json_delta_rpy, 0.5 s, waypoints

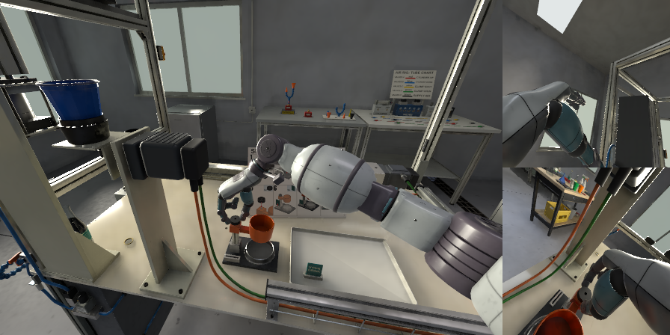R 734 158 156, -1 2 -100, -21 98 2, 13, tips 14 34 154, 30 80 154, 9 55 87. L 294 620 769, 93 27 -25, 0 -68 -73, 119, tips 21 14 152, 30 -130 154, 6 -130 154. Base. Head 10 27. Camera 230 16 600, 88 15 -45, 17 -98 0

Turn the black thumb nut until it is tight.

{"right": {"position": {"x": -0.2, "y": -0.4, "z": 0.7}, "rotation": {"roll": -0.1, "pitch": -0.1, "yaw": 0.0}, "grip": 0.18, "thumb": {"thumb_x": 7.6, "thumb_y": -5.8, "thumb_z": -0.6}, "index": {"index_x": -6.2, "index_y": 6.9, "index_z": -0.6}, "middle": {"middle_x": 0.0, "middle_y": 0.0, "middle_z": -0.8}}, "left": {"position": {"x": -0.3, "y": -0.2, "z": 0.1}, "thumb": {"thumb_x": -0.1, "thumb_y": -0.1, "thumb_z": 0.0}, "index": {"index_x": 0.0, "index_y": 0.1, "index_z": 0.0}, "middle": {"middle_x": 0.0, "middle_y": 0.1, "middle_z": 0.0}}, "base": {"forward": -0.1, "left": 0.1, "turn_left": 0.0}}
